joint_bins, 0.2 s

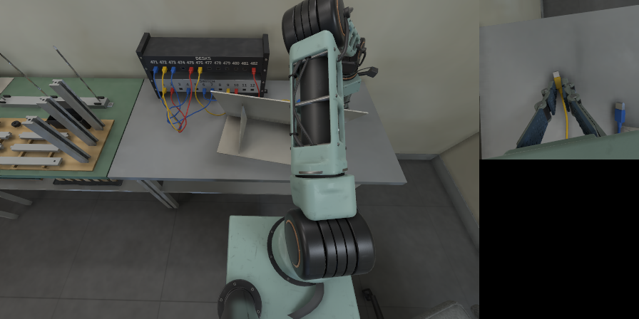R joints -7 60 -42 81 25 39 47, 603 -290 785, 7 -37 -93, -98 -18 0, 13. Torso joints 287. Base. Camera -14 137 1405, 49 1 -87, 3 -100 0

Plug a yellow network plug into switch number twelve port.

128 120 129 128 124 132 120 0 128 128 128 128
